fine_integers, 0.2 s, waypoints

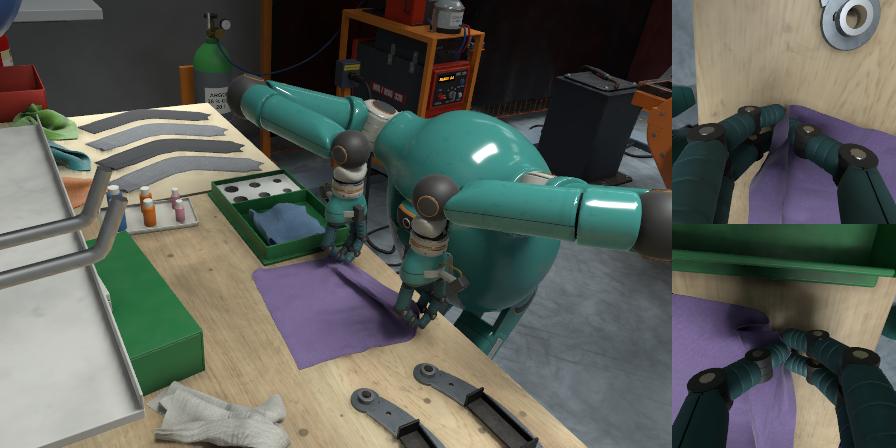R 346 -18 19, -1 1 -100, -100 0 1, 0, tips 0 -5 143, 12 7 145, -12 7 145. L 378 221 38, 0 1 -100, 100 0 0, 0, tips 0 4 143, 12 -7 145, -12 -6 146. Base. Camera 978 697 654, -56 -66 -51, -79 61 7
34612,-1760,1856,22251,-22147,-217,0,0,-520,14284,1152,658,14488,-1152,697,14519,37789,22114,3753,-22158,-22129,-49,0,0,429,14326,1152,-714,14497,-1152,-595,14553,0,0,0

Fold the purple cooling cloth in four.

34709,-1733,3156,22248,-22155,-220,0,0,163,13965,1152,105,14267,-1152,80,14301,37886,22141,4453,-22159,-22133,-51,10,0,-314,13992,1152,-49,14221,-1151,108,14227,-1,1,0
